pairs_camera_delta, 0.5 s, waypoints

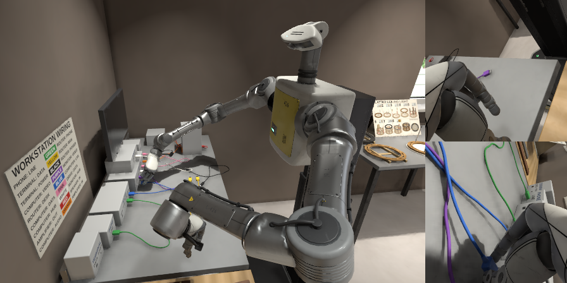R -362 211 1287, -55 78 28, 14 42 -90, 5, tips 16 36 134, 17 65 136, 7 49 68, -11 46 60. L -61 340 772, -9 88 46, -46 37 -81, 19, tips 15 -26 134, 16 -75 135, 7 -47 80, -11 -43 71. Base. Camera 776, 1 -91 -42

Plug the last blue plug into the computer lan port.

R: position x=-6 y=+1 z=-1 rotation rx=-3.1 ry=-0.2 rz=-0.4 grip=-5 thumb thumb_x=+7 thumb_y=+13 thumb_z=-4 index index_x=+2 index_y=-13 index_z=-4 middle middle_x=+0 middle_y=+0 middle_z=+0 ring ring_x=+0 ring_y=-1 ring_z=+1 | L: position x=+0 y=+0 z=+0 grip=-1 thumb thumb_x=+0 thumb_y=+0 thumb_z=+0 index index_x=+0 index_y=+0 index_z=+0 middle middle_x=-1 middle_y=+0 middle_z=-1 ring ring_x=+0 ring_y=+0 ring_z=+0
